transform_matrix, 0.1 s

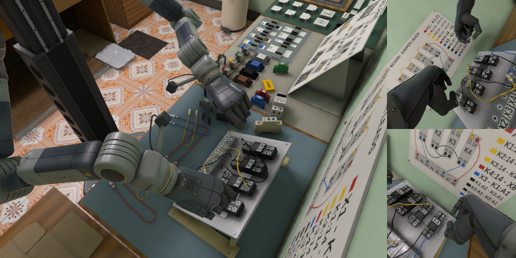R 638 -124 189, 16 26 -95, 95 23 22, 9, tips 17 30 107, 18 64 108, 7 44 74, -10 40 66, -21 39 59. L 585 74 178, 60 -2 -80, -68 51 -53, 6, tips 18 -32 107, 18 -63 107, 6 -44 74, -10 -40 66, -21 -39 59. Base. Camera 746 -315 734, -37 46 -80, 82 58 -5
right matrix: -0.276 0.947 0.162 0.638 0.939 0.230 0.255 -0.124 0.204 0.223 -0.953 0.189; gripper: 0.009; thumb: 0.017 0.030 0.107; index: 0.018 0.064 0.108; middle: 0.007 0.044 0.074; ring: -0.010 0.040 0.066; little: -0.021 0.039 0.059
left matrix: -0.421 -0.678 0.602 0.585 -0.858 0.512 -0.023 0.074 -0.293 -0.527 -0.798 0.178; gripper: 0.006; thumb: 0.018 -0.032 0.107; index: 0.018 -0.063 0.107; middle: 0.006 -0.044 0.074; ring: -0.010 -0.040 0.066; little: -0.021 -0.039 0.059
base: 0.000 0.000 0.000

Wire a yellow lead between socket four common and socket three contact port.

right matrix: -0.268 0.961 0.064 0.611 0.925 0.239 0.294 -0.165 0.268 0.138 -0.954 0.195; gripper: 0.010; thumb: 0.017 0.029 0.107; index: 0.018 0.064 0.107; middle: 0.006 0.044 0.074
left matrix: -0.478 -0.656 0.584 0.555 -0.826 0.562 -0.045 0.058 -0.299 -0.504 -0.810 0.150; gripper: 0.007; little: -0.021 -0.039 0.060
